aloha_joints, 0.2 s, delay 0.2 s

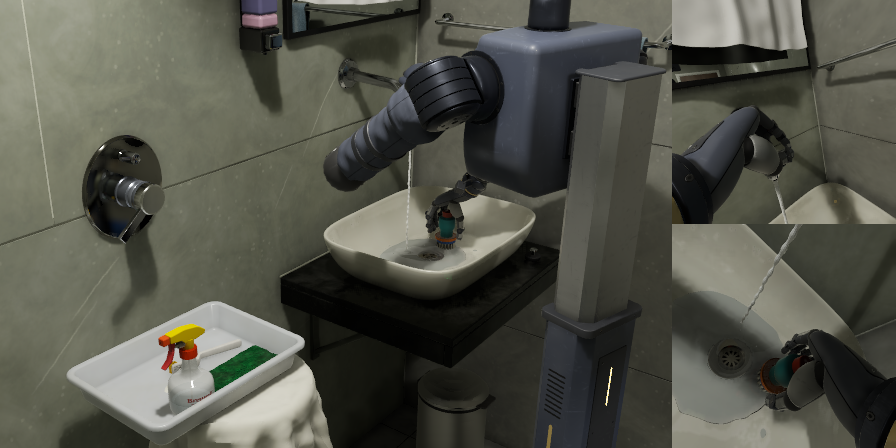R joints 28 42 -55 80 35 -36 24, 550 -259 781, 0 -1 -100, 96 28 0, 71, tips 15 3 124, 21 89 126, 4 90 125, -13 90 122, -28 92 108. L joints 51 4 -66 103 -10 -64 82, 559 -177 1168, 48 -56 -67, -81 2 -59, 0, tips 16 -37 122, 16 -56 124, 7 -45 62, -10 -43 56, -22 -42 51. Torso joints 812. Base. Camera -911 1148 1622, 75 -54 -38, -58 -81 0
[0.898, 0.067, -1.149, 1.799, -0.170, -1.109, 1.438, 0.00, 0.016, -0.037, 0.122, 0.016, -0.056, 0.124, 0.007, -0.045, 0.062, -0.010, -0.043, 0.056, -0.022, -0.042, 0.051, 0.484, 0.741, -0.964, 1.399, 0.603, -0.620, 0.424, 0.74, 0.015, 0.003, 0.124, 0.021, 0.089, 0.126, 0.004, 0.090, 0.125, -0.013, 0.090, 0.122, -0.028, 0.092, 0.108, 0.812, 0.000, 0.000, 0.000]

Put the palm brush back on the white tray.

[0.898, 0.062, -1.152, 1.792, -0.168, -1.108, 1.438, 0.00, 0.018, -0.048, 0.119, 0.019, -0.042, 0.118, 0.006, -0.045, 0.063, -0.011, -0.042, 0.056, -0.022, -0.042, 0.051, 0.480, 0.742, -0.964, 1.398, 0.604, -0.616, 0.424, 0.72, 0.015, 0.007, 0.124, 0.021, 0.089, 0.126, 0.004, 0.089, 0.125, -0.013, 0.089, 0.122, -0.028, 0.091, 0.109, 0.812, 0.000, 0.000, 0.000]
